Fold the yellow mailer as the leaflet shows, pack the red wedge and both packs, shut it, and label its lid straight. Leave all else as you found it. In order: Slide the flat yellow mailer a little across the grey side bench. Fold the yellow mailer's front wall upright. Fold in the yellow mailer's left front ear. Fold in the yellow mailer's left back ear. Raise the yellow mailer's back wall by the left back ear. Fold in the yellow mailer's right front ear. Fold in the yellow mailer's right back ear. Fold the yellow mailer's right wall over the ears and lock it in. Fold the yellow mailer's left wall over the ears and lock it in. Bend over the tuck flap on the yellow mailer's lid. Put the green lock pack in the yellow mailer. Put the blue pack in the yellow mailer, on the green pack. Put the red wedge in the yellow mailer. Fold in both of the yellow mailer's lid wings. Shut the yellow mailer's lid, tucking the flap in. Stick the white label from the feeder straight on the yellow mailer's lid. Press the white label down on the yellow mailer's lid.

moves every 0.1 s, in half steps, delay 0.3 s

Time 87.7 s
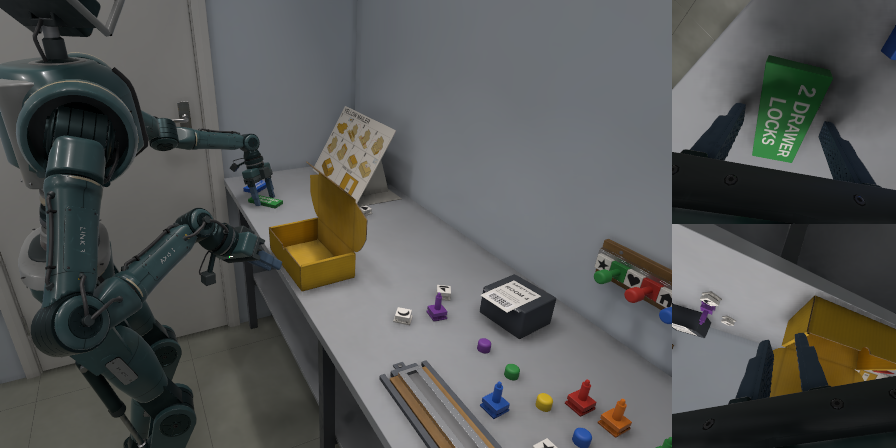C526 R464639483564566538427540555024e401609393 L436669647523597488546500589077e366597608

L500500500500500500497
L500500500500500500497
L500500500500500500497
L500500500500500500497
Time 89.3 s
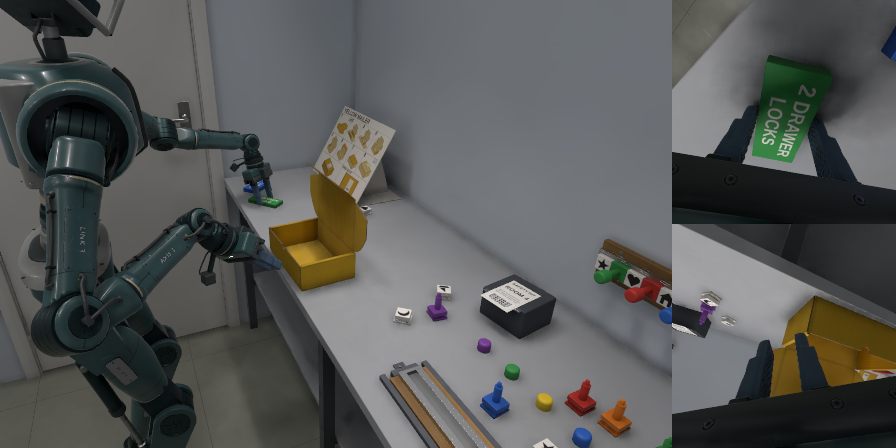C526 R464639483564566538427540555024e401609393 L436669647523597488546500589052e366597608

hold
L500500500500500500497
L500500500500500500497
L500500500500500500497
hold
L500500500500500500497
hold
L500496500
L496472503
L495444505
L491418505
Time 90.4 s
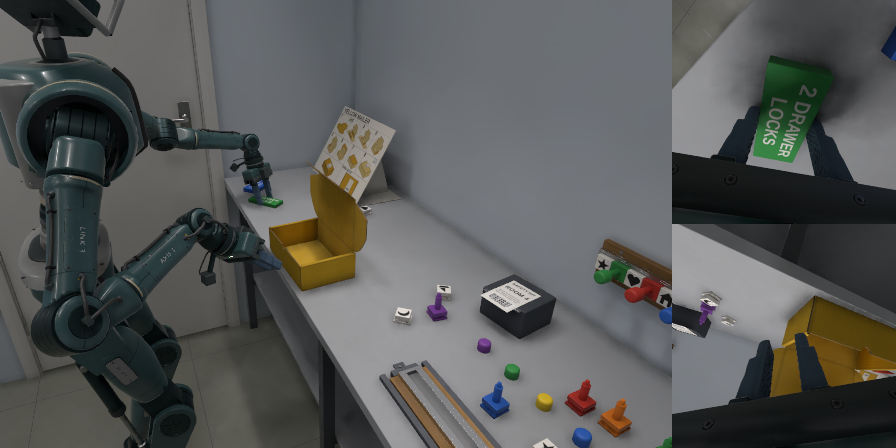C526 R464639483564566538427540555024e401609393 L436669647523597488546500589048e366597608

L488406498498498500500
L481414464496488499500
L477436422494476497500
L475460388494466497500
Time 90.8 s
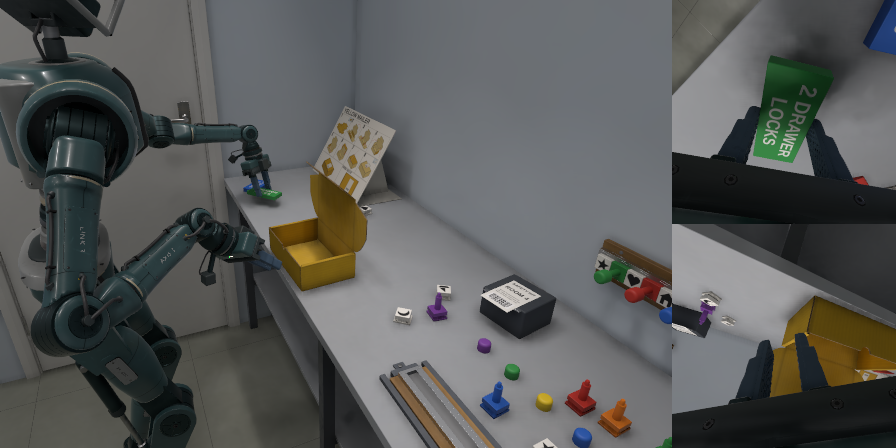C526 R464639483564566538427540555024e401609393 L435659647523597488546500589048e361595611

L481474375494462497500e423510496
L496484369494462497500
L512486369494462497500
L531490371496464499500
